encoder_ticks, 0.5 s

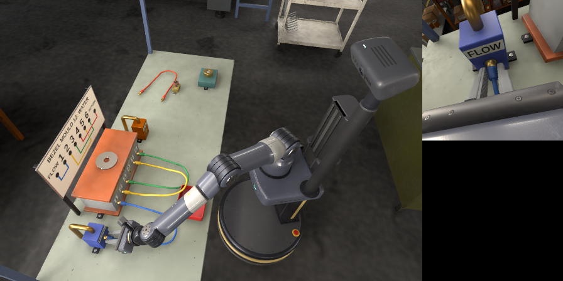R joints -28 77 33 -62 42 -96, 817 252 902, 80 -25 -55, -30 -95 0, 20. Torso joints 503. Base. Camera 522 639 1975, -13 -60 -79, -99 16 4
1730,2925,2423,1338,2528,955,20,503,0,0,2048

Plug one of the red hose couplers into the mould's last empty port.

1725,2907,2443,1334,2534,964,32,503,0,0,2048
